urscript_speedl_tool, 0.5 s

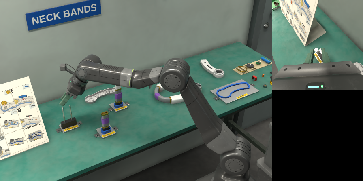R -321 1014 1392, -59 81 0, 0 0 100, 26. Base. Camera 1974, 0 57 82, 100 0 0

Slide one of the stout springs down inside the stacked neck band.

speedl(in_tool([-0.037, 0.001, 0.050, 0.00, 0.00, 0.00]), a=5)
rq_move(195)
set_base([0.000, 0.000, 0.000])
